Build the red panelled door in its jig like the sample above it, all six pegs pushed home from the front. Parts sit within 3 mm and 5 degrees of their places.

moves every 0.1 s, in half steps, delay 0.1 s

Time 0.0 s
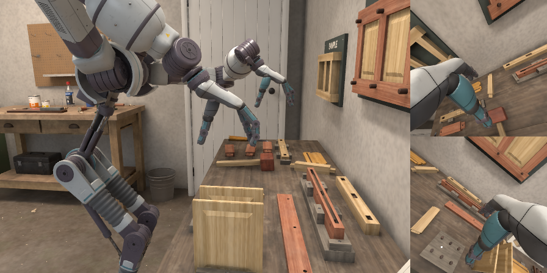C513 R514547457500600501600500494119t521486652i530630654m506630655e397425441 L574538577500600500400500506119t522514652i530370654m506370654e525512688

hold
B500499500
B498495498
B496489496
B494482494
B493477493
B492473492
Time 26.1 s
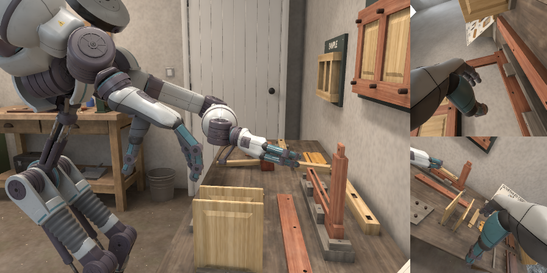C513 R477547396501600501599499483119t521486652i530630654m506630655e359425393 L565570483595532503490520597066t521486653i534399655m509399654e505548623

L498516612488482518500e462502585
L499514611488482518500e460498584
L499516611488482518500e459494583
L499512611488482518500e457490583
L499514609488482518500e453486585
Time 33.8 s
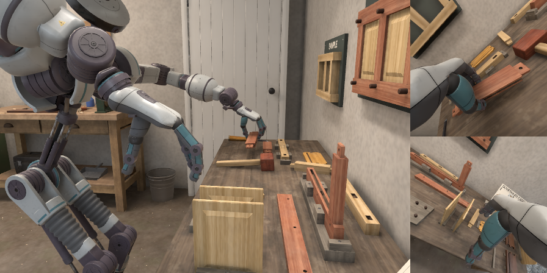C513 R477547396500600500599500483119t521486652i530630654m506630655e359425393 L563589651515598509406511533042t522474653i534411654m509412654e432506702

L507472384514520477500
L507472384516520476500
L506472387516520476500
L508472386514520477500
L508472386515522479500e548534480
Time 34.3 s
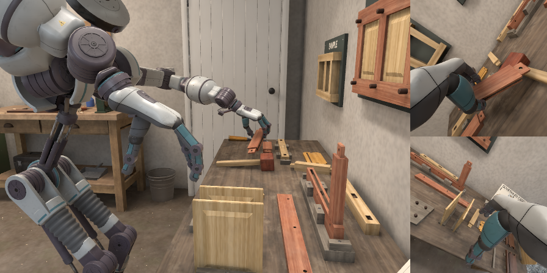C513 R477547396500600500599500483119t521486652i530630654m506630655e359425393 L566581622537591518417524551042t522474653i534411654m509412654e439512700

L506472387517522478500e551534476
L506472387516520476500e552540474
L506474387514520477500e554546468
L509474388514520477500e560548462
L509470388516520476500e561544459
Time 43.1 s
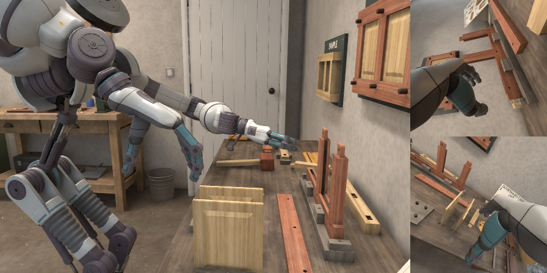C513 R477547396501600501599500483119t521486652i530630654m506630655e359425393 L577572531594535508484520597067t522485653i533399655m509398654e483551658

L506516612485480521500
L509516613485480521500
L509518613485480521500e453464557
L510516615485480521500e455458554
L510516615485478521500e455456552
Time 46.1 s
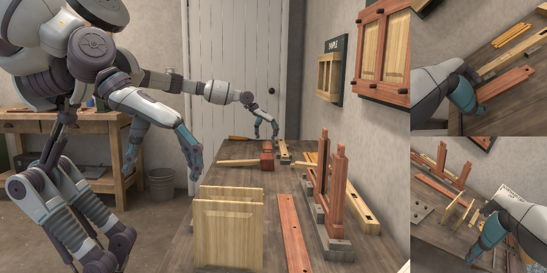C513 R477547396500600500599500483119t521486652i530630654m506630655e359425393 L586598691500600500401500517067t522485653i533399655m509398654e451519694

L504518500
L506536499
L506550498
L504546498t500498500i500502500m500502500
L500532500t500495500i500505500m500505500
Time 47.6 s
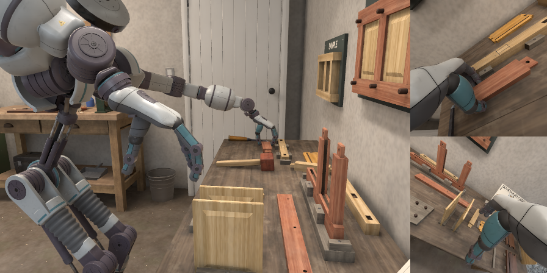C513 R477547396500600500599500483119t521486652i530630654m506630655e359425393 L587608690500600500401500517048t521478654i534408655m509410655e454523692

L500498500t502473494i499513497m499512496
L500490500
L500480500t502474494i499514497m500513496
L500458500
L500440500
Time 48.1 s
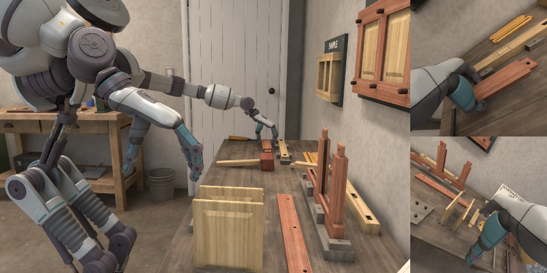C513 R477547396500600500599500483119t521486652i530630654m506630655e359425393 L587606691500600500401500517043t521474653i534410654m509411654e454523692

L500432500
L499444498
L502464499
hold
hold
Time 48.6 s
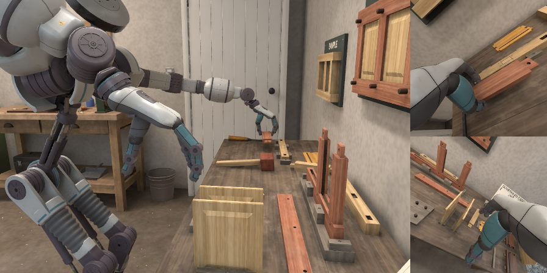C513 R477547396501600501599500483119t521486652i530630654m506630655e359425393 L587593690500600500401500517043t521475653i534411654m509412654e451518694

L500502500
hold
hold
L499486487501504497500
L499470472504506494500
L499444452509510490500
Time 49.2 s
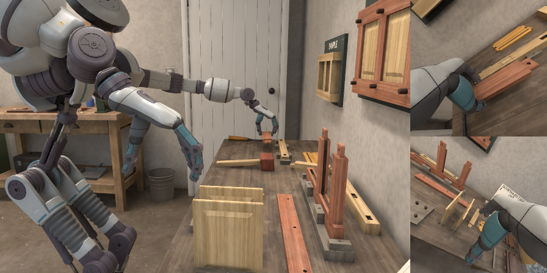C513 R477547396500600500599500483119t521486652i530630654m506630655e359425393 L588593690501600501402500518043t521475653i534411654m509412654e451518694

L497426436510512487500
L497414425511514485500t504474494m499512497
L497410421512516482500
L499410420512516482500
L499412420513516484500
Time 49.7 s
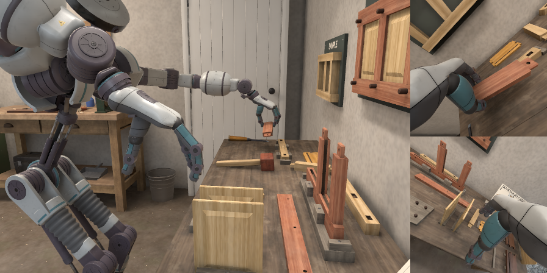C513 R477547396500600500599500483119t521486652i530630654m506630655e359425393 L587573672515598511405511530043t522475653i534411654m509412654e444512698

L499412420513516484500e495478504
L497412421513518484500
L496416419512518482500
L496424415512518482500
L497440406514518481500
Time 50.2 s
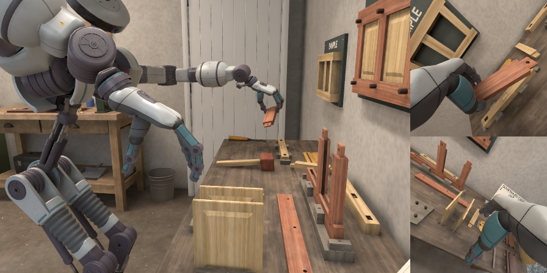C513 R477547396500600500599500483119t521486652i530630654m506630655e359425394 L587553654530594518412520544043t522475653i534411654m509412654e443508698

L497454397517522478500
L496472389518524475500
L497478386520524474500
L496480384520524474500
L496480382520524474500
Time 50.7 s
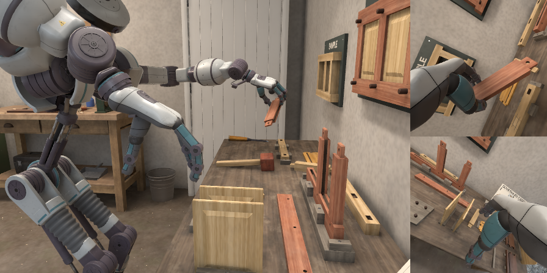C513 R477547396500600500599500483119t521486652i530630654m506630655e359425394 L587541628552582524427528563043t522475653i534411654m509412654e447510697

L496486384518524475500e536518483
L496492384520524474500
L497500386520524474500
L497510386520524474500
L498512388520524474500
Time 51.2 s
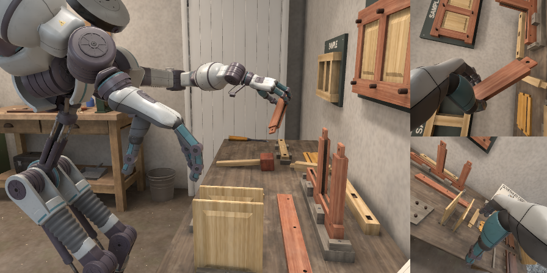C513 R477547396500600500599500483119t521486652i530630654m506630655e359425393 L587538596576561524451529582043t522475653i534411654m509412654e460518689

L497512386520526474500t501474494e548538464
L498510388520526474500e547536463
L498510388520524474500e549538457
L497508386520524474500e551538452
L498506388520524474500e551534450
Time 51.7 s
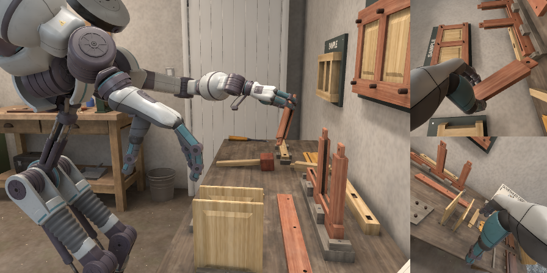C513 R477547396500600500599500483119t521486652i530630654m506630655e359425393 L588539570590541516474522594043t522475653i534411654m509412654e470526681

L499500390520524474500
L499496390520524474500
L499498390520524474500
L501498391520524474500
L506504402517522478500
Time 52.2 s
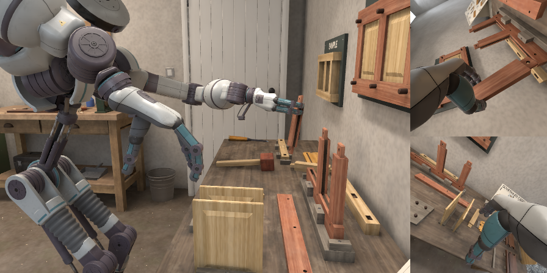C513 R477547396500600500599500483119t521486652i530630654m506630655e359425393 L588539540598517501498508600043t522475653i534411654m509412654e483534667

L514510420514518481500e539506453
L525524446508512488500e529508461
L531532471504506494500e518514471
L530532489e507518482
L523520497502502499500e503514488
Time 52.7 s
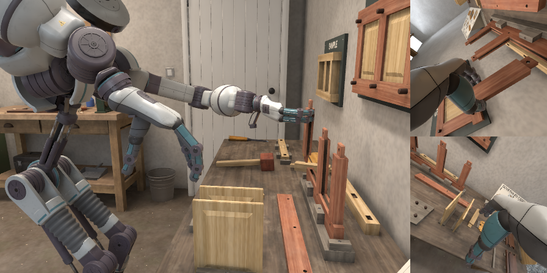C513 R477547396500600500599500483119t521486652i530630654m506630655e359425393 L592542522599504489511497599043t522475653i534411654m509412654e492538655

L511510500
hold
hold
hold
L501508502499500498500
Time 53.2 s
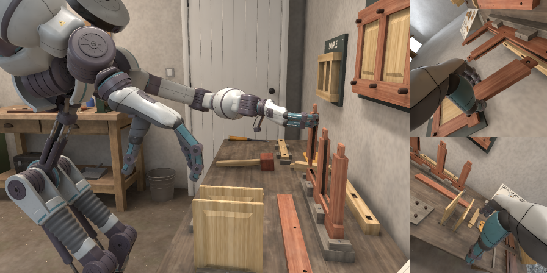C513 R477547396501600500599500483119t521486652i530630654m506630655e359425393 L595545521599504488512496599043t522475653i534411654m509412654e492540654

L502518504500500496500
L502526504500502496500
L503524503500502496500
L503522501
L500518500
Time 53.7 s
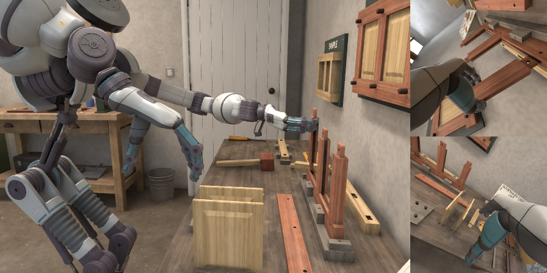C513 R477547396500600500599500483119t521486652i530630654m506630655e359425393 L596550522599501487513496599043t522475653i534411654m509412654e490545653

L498516501
L498520501
L500522500
L500524500
L500526500
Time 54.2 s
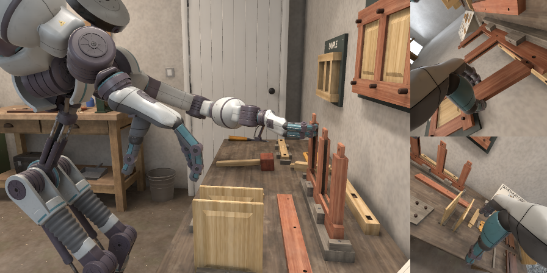C513 R477547396500600500599500483119t521486652i530630654m506630655e359425393 L596556522599501487513496599043t522475653i534411654m509412654e488550652

L500524500
L500514500
hold
hold
Lt504474493i498513497m500512496
L500504500t503480496i498510498m500509497
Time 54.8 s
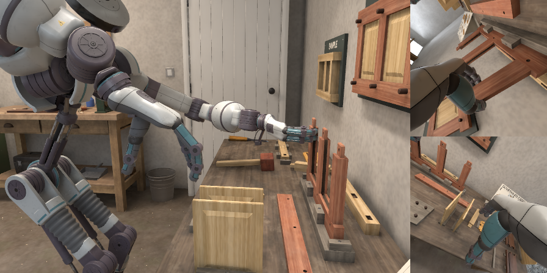C513 R477547396501600500599500483119t521486652i530630654m506630655e359425393 L596559522599500487513496599043t521475653i533411654m509411654e487553652

Lt501493499i500503499m500503499
Lt500501500i501500500m499500500
Li501499500m500499500
L501502502t500501500
Li500499500m500499500
Lt500502500i500497500m500497500
Lt501506500i500493500m500492500
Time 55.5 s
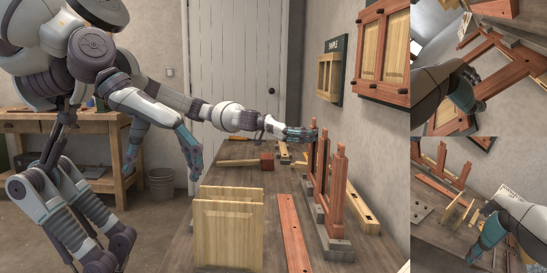C513 R477547396500600501599500483119t521486652i530630654m506630655e359425393 L596559522599500487513496599048t521477653i534409654m509410655e487553652

Lt501509500i499489500m500488500
Li500492500m500492500
Lt500504500i500497500
Lt500501500
hold
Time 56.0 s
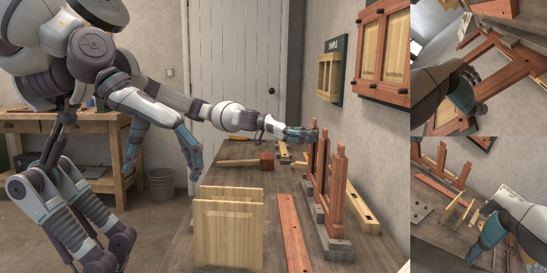C513 R477547396500600500599500483119t521486652i530630654m506630655e359425393 L596559522599501487513496599067t521486653i534399654m509399655e487553652

hold
hold
L499498498
L496496500
L483496501
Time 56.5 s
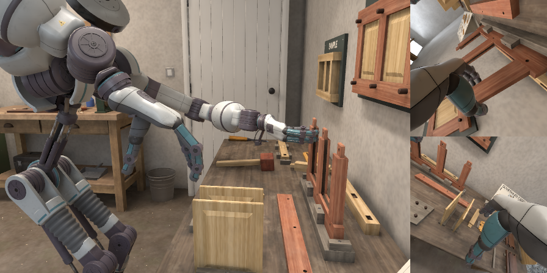C513 R477547396500600500599500483119t521486652i530630654m506630655e359425393 L596559522599501487513496599067t521486653i534399654m509399655e487553652

L469494504
L450492504501500502500
L436488499502500504500t500498500i500502500m500502500
L431490475501500513500t500494500i500505500m500505500
L433492455502500521500t500491500i500509500m500509500
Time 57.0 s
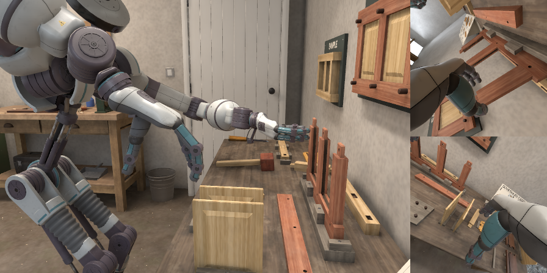C513 R477547396501600501599500483119t521486652i530630654m506630655e359425393 L586557522599502487513495599066t521486653i534399654m509399655e485551656

L435492430504500531500t500489500i500511500m500511500e553442471
L438494415505500537500t500489500i500510500m500510500e566438450
L441492408505500542500t500496499i499502500m500502499
L441494408505500542500t500502500i499500500m500501500
L441492408505500542500t500501500i500502500m500502500
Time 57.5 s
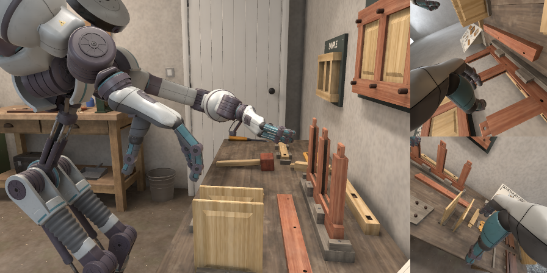C513 R477547396500600500599500483119t521486652i530630654m506630655e359425393 L569556505595527488513496599040t522472653i534412654m509412654e497540647

L441494408505502542500t500497500
L442492409505502542500t500499500i501500500m501500500e554454407
L444492409505500542500t501490498i500504499m500505498
L443492407505500542500t500499500i500501500m500501500
L443494407505500543500t500499500i500501500m500501500
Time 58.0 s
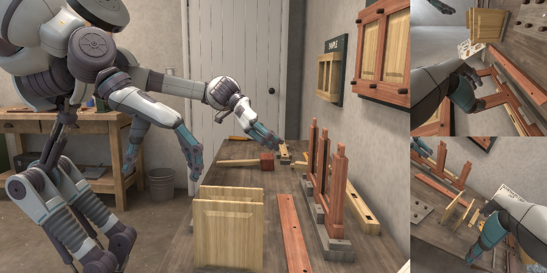C513 R477547396500600500599500483119t521486652i530630654m506630655e359425393 L552556480578562490515497599034t522469652i534414654m509415654e513529620

L444494409505500542500t500494500i499503500m500503500
L444496409505500542500t500501500i500499500m500499500e524480398
L446498408504500540500e519484396
L446496408504500540500t499504501e513488399
L446502408505500542500
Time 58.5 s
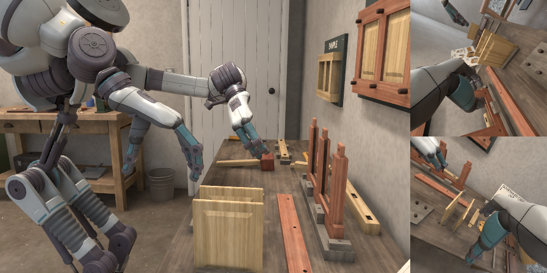C513 R477547396500600500599500483119t521486652i530630654m506630655e359425393 L538556459554584494516497599033t522469653i534415654m509415654e518525599

L446504408504500540500
L446508408504502540500
L446510410504500540500
L449512411503500538500
L452514418504500535500e482514407
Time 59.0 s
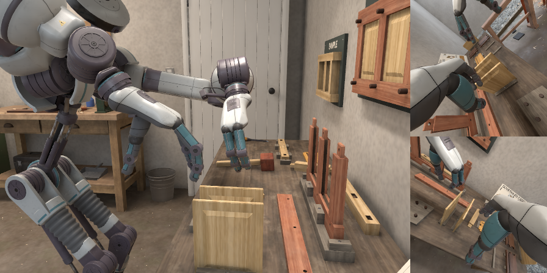C513 R477547396500600500599500483119t521486652i530630654m506630655e359425393 L522558435521598498517499599036t521470653i534414654m509414654e517526572

L465508437503500527500e484508433
L476504458501500517500
L488502481499500509500
hold
hold
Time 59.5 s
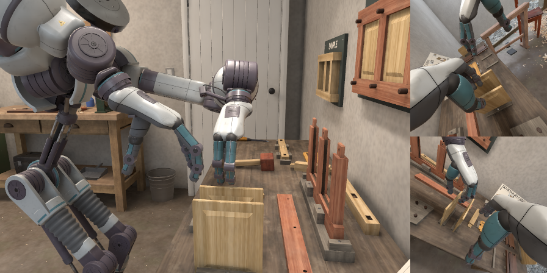C513 R477547396500600500599500483119t521486652i530630654m506630655e359425393 L513560421500600501517500599036t521470653i534414654m509414654e513529556

hold
L508516503497500499500
L513532505
L511550506498500501500
L505556502498500501500
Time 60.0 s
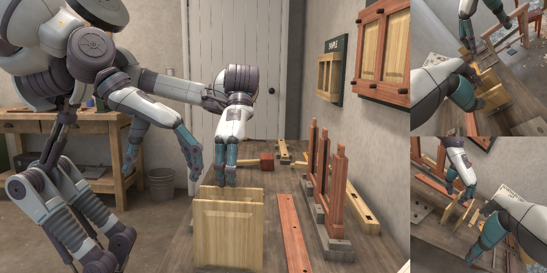C513 R477547396501600501599500483119t521486652i530630654m506630655e359425393 L515564422500600499517501599036t521470653i534414654m509414654e513533558

L502564499
L501562497t500497500m500501501e493528505
L499550498t500493500i500504501m500504501
L500536500i500504500
L500518500t500494500i500505500m500506500
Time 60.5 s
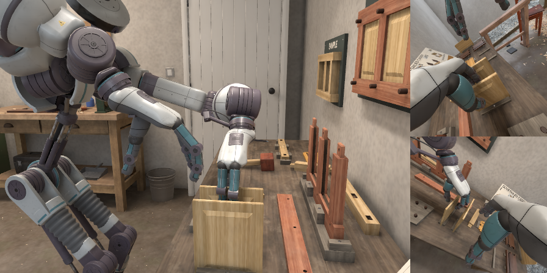C513 R477547396500600500599500483119t521486652i530630654m506630655e359425394 L515579422499600499517501599030t521466654i534415655m509416655e511540559

Lt500495500i500506500m500506500
Lt500495500m500506500
Lt500495500i500505500m500506500
Lt500495500i500506500m500506500
Lt500495500i500506500m500506500
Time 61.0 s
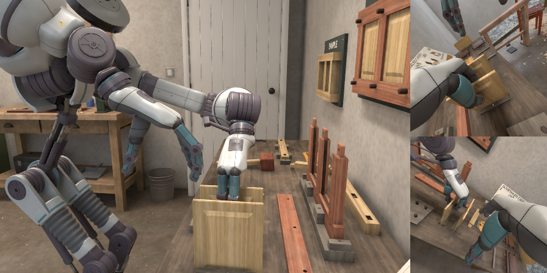C513 R477547396501600500599500483119t521486652i530630654m506630655e359425394 L515580422500600499517501599016t522459654i534422655m509424655e511540559

Lt500500499i500506500m500501499
L500502500t500493498i499503499m500504498
Lt501482494i499506497m499508496
Lt503473491i498509496m499512495
L500496500t503472489i498511495m499513494
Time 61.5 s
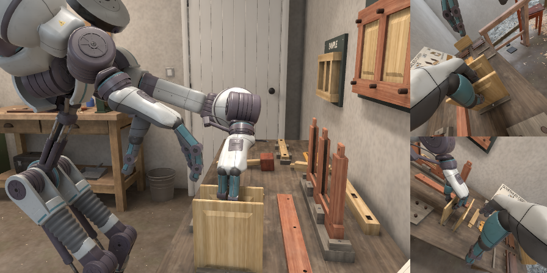C513 R477547396500600500599500483119t521486652i530630654m506630655e359425394 L515580422500600499517501599011t521458653i534426655m509426655e511540559

L500488500t503473490i498512496
L500466500t503474490
L500448500
L500440500
L500450500
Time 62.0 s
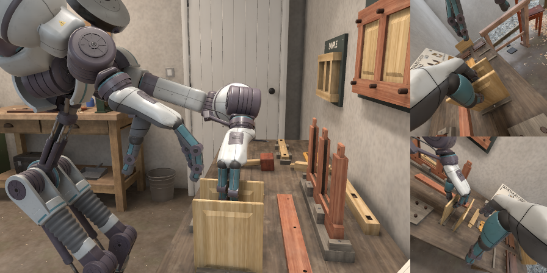C513 R477547396500600501599500483119t521486652i530630654m506630655e359425394 L515573422500600498517502599010t522457653i534426655m509426655e512536558

L500470500
L500488500
hold
hold
L508490509500494500500e505490513
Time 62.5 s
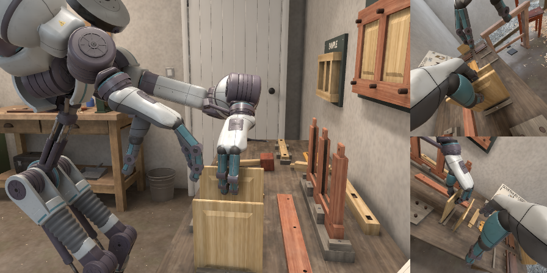C513 R477547396500600501599500483119t521486652i530630654m506630655e359425394 L515568422499600499517501599010t522457653i534426655m509426655e512535558

L518482521500488500500e509484527
L532466539500478500500
L542458552500470500500
L551448563500464500500
L554446566500462500500
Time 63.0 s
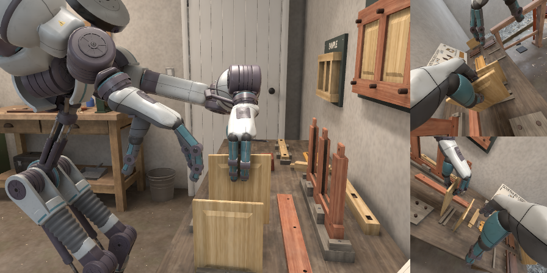C513 R477547396501600501599500483119t521486652i530630654m506630655e359425393 L522561430500600499500501600010t522457653i534426655m509426655e515531565

L557444567500462500500e514464564
L556444565500462500500e512462560
L554444566502462499500e511460556
L554446566502462499500e508464551
L556444565502462499500e506462550
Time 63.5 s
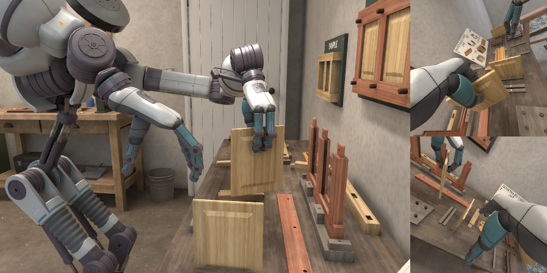C513 R477547396501600501599500483119t521486652i530630654m506630655e359425393 L536547447500600499466501594010t522457653i534426655m509426655e519523581

L554444566502462499500
L554444566502462499500
L554446566502462499500
L554446566502462499500
L556444565501462497500e501458532
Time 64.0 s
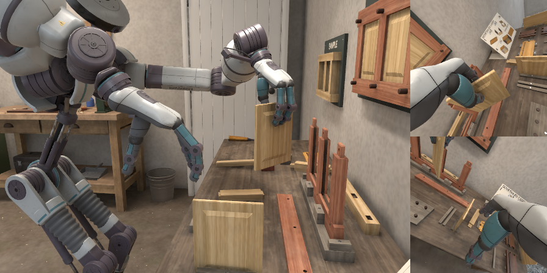C513 R477547396501600501599500483119t521486652i530630654m506630655e359425393 L550533464501600499437501578010t522457653i534426655m509426655e520514593

L555444563502462499500e500456530
L553444564500462500500e499458529
L554444566500462500500
L554444566502462499500
L556444565502462499500
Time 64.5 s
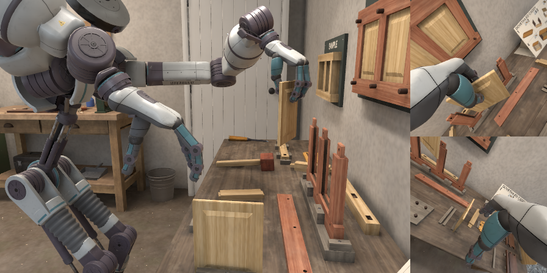C513 R477547396501600501599500483119t521486652i530630654m506630655e359425394 L566517483501600499413501549010t522457653i534426655m509426655e519502602

L555446563502462499500
L555448563502462499500e497458512
L555452557502466499500e496458510
L557466543501474497500
L558484525502482499500
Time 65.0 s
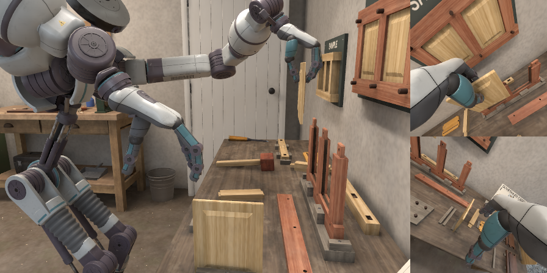C513 R477547396501600500599500483119t521486652i530630654m506630655e359425393 L580505497501600500402501521010t522457653i534426655m509426655e519493604

L557502506502490499500
L554510494t503475491i497513495
L542514491
L528508495
L513502499
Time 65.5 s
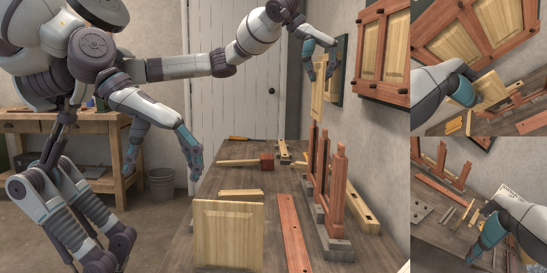C513 R477547396500600500599500483119t521486652i530630654m506630655e359425393 L592507498501600501401501516010t522457653i533426655m509426655e519493600

hold
hold
hold
L504506498500502500500
L507512497499506498500
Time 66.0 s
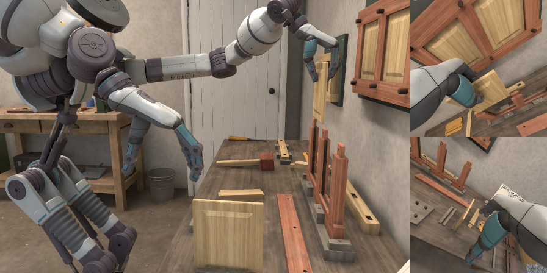C513 R477547396500600500599500483119t521486652i530630654m506630655e359425393 L593507497502600501401501517010t522457653i533426655m509426655e519494599

L507518497
L504520498
L500524500
L498522501e499506509
L498520501
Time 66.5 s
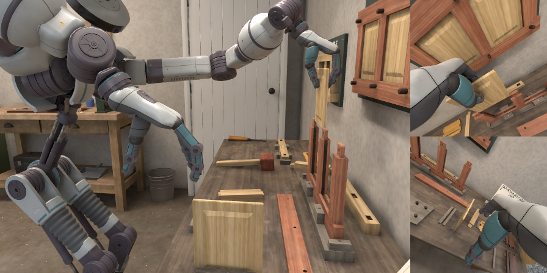C513 R477547396500600500599500483119t521486652i530630654m506630655e359425394 L594513497502600501402502519010t522457653i533426655m509426655e520497600

L501514502
L500510500
hold
hold
hold
L501502502499500503500
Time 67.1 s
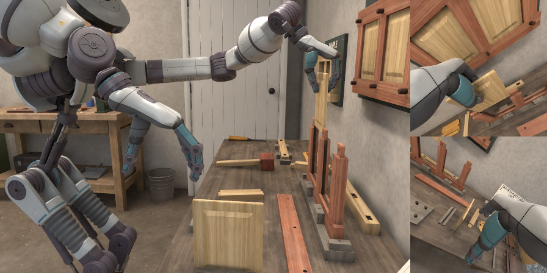C513 R477547396500600500599500483119t521486652i530630654m506630655e359425394 L594515497502600500402502519010t522457653i533426655m509426655e520498601

L502508504
L501514502501500502500
L500516500
L500516500
L500514500
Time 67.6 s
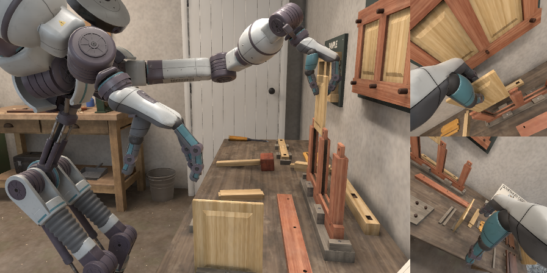C513 R477547396500600500599500483119t521486652i530630654m506630655e359425394 L594518497501600501402501519010t522457653i533426655m509426655e520500601

L500510500
hold
hold
hold
L498508501
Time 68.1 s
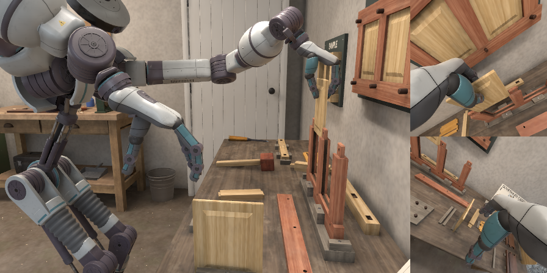C513 R477547396500600500599500483119t521486652i530630654m506630655e359425394 L594520497501600501402501519010t522457653i533426655m509426655e520501601

L498522501
L498542501
L500556500
L499570498e497532512
L499574498
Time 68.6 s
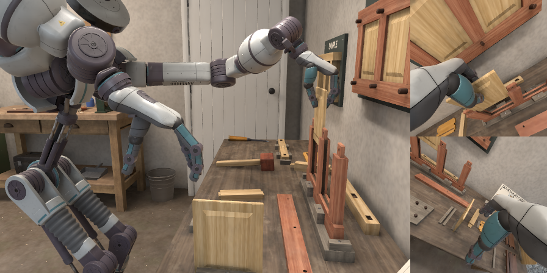C513 R477547396500600501599500483119t521486652i530630654m506630655e359425394 L594529497501600501402501519010t522457653i533426655m509426655e519505603

L498576501
L498578501498500501500
L498578501e494540511
L498574501e495534509
L498564501e494530507
